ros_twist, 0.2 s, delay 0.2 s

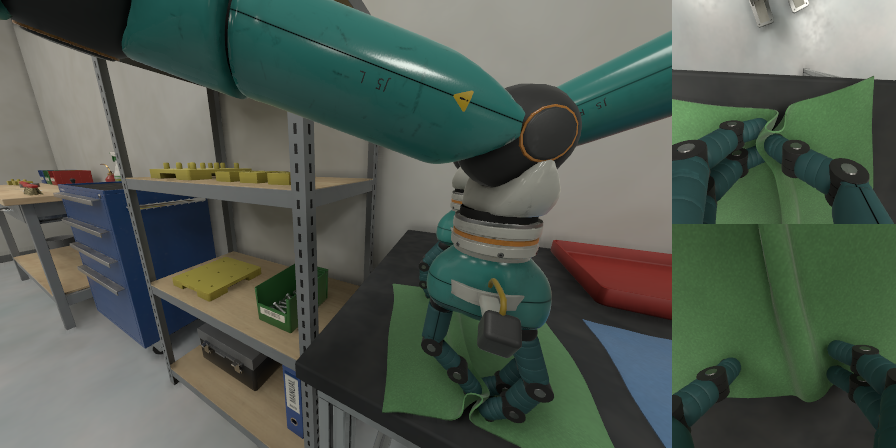R 560 -172 17, 0 -1 -100, 44 90 -1, 71, tips 0 -45 145, 12 43 147, -12 43 146. L 390 -106 18, 0 0 -100, 41 91 0, 0, tips 0 -7 139, 12 -20 146, -12 -18 146. Base. Head 5 15. Camera 201 8 234, 96 8 -26, 9 -100 0

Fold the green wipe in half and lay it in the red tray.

right_twist: {linear: {x: 0.000, y: -0.003, z: 0.000}, angular: {x: 0.00, y: 0.00, z: 0.00}}
right_gripper: {position: 0.042}
right_thumb: {thumb_x: 0.000, thumb_y: 0.024, thumb_z: 0.001}
right_index: {index_x: 0.000, index_y: -0.010, index_z: 0.000}
right_middle: {middle_x: 0.000, middle_y: -0.010, middle_z: 0.000}
left_twist: {linear: {x: 0.000, y: 0.000, z: 0.000}, angular: {x: 0.00, y: 0.00, z: 0.00}}
left_gripper: {position: 0.000}
left_thumb: {thumb_x: 0.000, thumb_y: 0.000, thumb_z: 0.000}
left_index: {index_x: 0.000, index_y: 0.000, index_z: 0.000}
left_middle: {middle_x: 0.000, middle_y: 0.000, middle_z: 0.000}
cmd_vel: {linear: {x: 0.000, y: 0.000}, angular: {z: 0.00}}
head: {pan: 0.00, tilt: 0.00}
